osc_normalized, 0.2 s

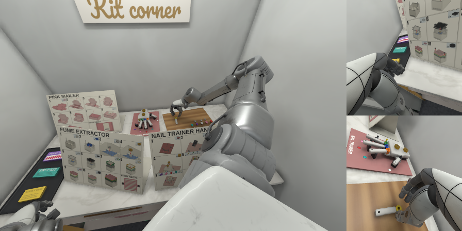R 496 -623 70, -1 -1 -100, 99 13 -1, 28, tips 15 29 134, 26 73 135, 7 72 136, -11 43 71. L 468 134 133, 0 0 -100, -100 0 0, 104, tips 9 10 133, 25 -112 135, 6 -113 135, -11 -113 131. Base. Head -53 41. Camera 104 -70 660, 45 -60 -66, -80 -61 0

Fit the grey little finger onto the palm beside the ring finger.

[0.005, -0.003, 0.001, 0.002, -0.004, 0.220, 0.46, 0.000, 0.000, 0.000, 0.000, 0.000, 0.000, 0.000, 0.000, 0.000, 0.000, 0.000, 0.000, 0.000, 0.000, 0.000, 0.000, 0.000, 0.000, -1.00, 0.000, 0.000, 0.000, 0.000, 0.000, 0.000, 0.000, 0.000, 0.000, 0.000, 0.000, 0.000, 0.000, 0.000, 0.000, 0.000, 0.000]
